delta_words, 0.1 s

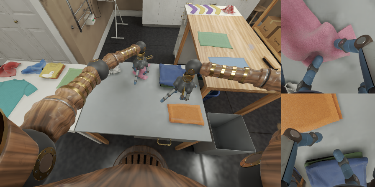R 279 732 443, 0 100 0, -43 0 90, 42, tips 0 -31 179, 146 0 158, 0 31 179, -146 0 157. L -1 834 746, 0 100 0, 94 0 -34, 42, tips 0 31 179, 143 0 160, 0 -30 179, -144 0 159. Base. Head 5 58. Camera 1671, 0 85 53, 100 0 0

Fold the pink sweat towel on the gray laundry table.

Ri500500500m500500500r500500500 L down 2 open 1t500500500i503500497m499499500r498500498 B500500500 E500500
